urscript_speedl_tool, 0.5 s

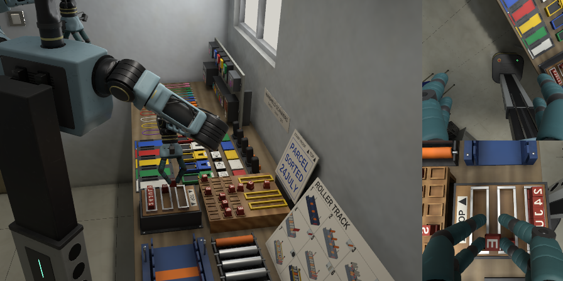R -123 828 1181, 9 89 -45, -98 1 -18, 14, tips 19 -15 131, 19 15 131, -19 16 131, -19 -17 132. L -511 447 1473, 0 100 0, 91 0 -42, 112, tips 19 66 131, 19 -66 131, -19 -66 131, -19 66 131. Base. Camera 911, 1 49 87, 100 -2 0

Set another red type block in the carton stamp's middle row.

speedl(in_tool([-0.011, 0.022, 0.029, 0.00, 0.00, 0.00]), a=5) # right
rq_move(221) # right
set_thumb([0.000, 0.000, 0.000]) # right
set_index([0.000, 0.000, 0.000]) # right
set_middle([0.000, -0.002, 0.002]) # right
set_ring([0.000, 0.003, -0.002]) # right
speedl(in_tool([0.000, 0.000, 0.000, 0.00, 0.00, 0.00]), a=5) # left
rq_move(0) # left
set_thumb([0.000, 0.000, 0.000]) # left
set_index([0.000, 0.000, 0.000]) # left
set_middle([0.000, 0.000, 0.000]) # left
set_ring([0.000, 0.000, 0.000]) # left
set_base([0.000, 0.000, 0.000])
